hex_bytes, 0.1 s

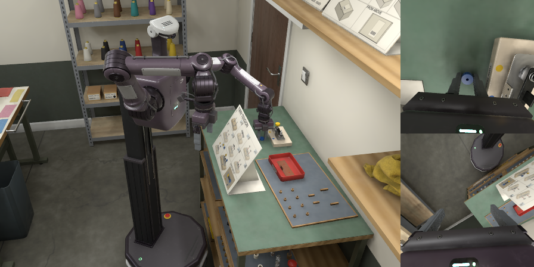R 6 741 1105, 0 100 0, 36 0 93, 110. L 355 1224 1816, 0 100 0, 99 0 12, 26. Base. Camera 1238, -1 55 84, 100 1 0

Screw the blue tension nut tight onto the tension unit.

8008008008008008000007F7806774800800800CEE800800800
